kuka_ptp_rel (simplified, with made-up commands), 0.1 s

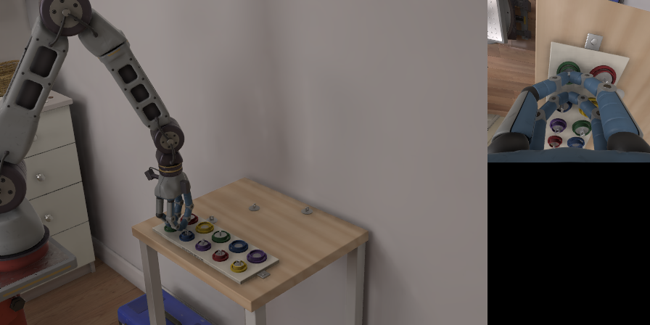R joints 24 24 131 2 24 -39, 667 -163 832, 1 1 -100, 98 22 1, 0, tips 18 -5 145, 18 7 145, -18 4 145, -18 -6 145. Torso joints 358. Base. Camera -123 -1353 1634, 60 69 -41, 74 -67 -5

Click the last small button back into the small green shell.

PTP_REL {A1 0.03, A2 -0.16, A3 0.00, A4 0.00, A5 0.16, A6 -0.03}
